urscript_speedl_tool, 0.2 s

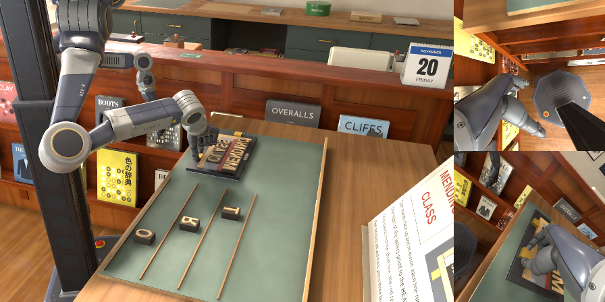R -66 603 999, 0 100 3, 29 -3 96, 8, tips 15 31 124, 15 63 125, 7 44 63, -10 42 56, -22 42 51. L -277 655 1253, -48 82 -29, -83 -54 -15, 96, tips 15 12 123, 21 -106 124, 4 -106 125, -13 -107 122, -28 -104 102. Base. Camera 645, 1 51 86, 100 -3 0

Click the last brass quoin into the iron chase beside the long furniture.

speedl(in_tool([-0.001, -0.004, 0.034, 0.00, 0.00, 0.00]), a=5) # right
rq_move(255) # right
set_thumb([0.000, 0.000, 0.000]) # right
set_index([0.000, 0.000, 0.000]) # right
set_middle([0.000, 0.000, 0.000]) # right
set_ring([0.000, 0.000, 0.000]) # right
set_little([0.000, 0.000, 0.000]) # right
speedl(in_tool([0.000, 0.003, 0.001, 0.00, 0.00, 0.00]), a=5) # left
rq_move(0) # left
set_thumb([0.000, 0.000, 0.000]) # left
set_index([0.000, 0.000, 0.000]) # left
set_middle([0.000, 0.000, 0.000]) # left
set_ring([0.000, 0.000, 0.000]) # left
set_little([0.000, 0.000, 0.000]) # left
set_base([0.000, 0.000, 0.00])
